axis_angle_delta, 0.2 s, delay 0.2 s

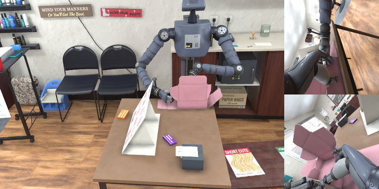R 516 -128 869, -5 100 -7, 100 4 -5, 67, tips 18 -13 123, 15 95 126, 6 43 75, -10 40 67, -22 39 60. L 431 -68 850, 62 2 -78, -21 97 -14, 48, tips 15 -15 124, 24 -78 126, 6 -78 125, -10 -40 66, -22 -39 60. Base. Camera 2164 -158 1828, -86 -12 -49, -10 99 -6

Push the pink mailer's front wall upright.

right position: 0.1 -0.1 -1.0; rotation: -0.75 -0.65 -0.09 0.6; gripper: 6.6; thumb: -0.4 0.0 0.0; index: -0.5 0.0 -0.1; middle: 0.0 0.0 0.0; ring: 0.0 0.0 0.1; little: 0.0 0.0 0.0
left position: 0.1 0.0 -0.1; rotation: 0.00 0.81 0.58 0.1; gripper: 4.8; thumb: 0.0 0.0 0.0; index: 0.0 0.0 0.0; middle: -0.1 -0.2 0.1; ring: 0.0 0.0 0.0; little: 0.0 0.0 0.0
base: 0.0 0.0 0.0
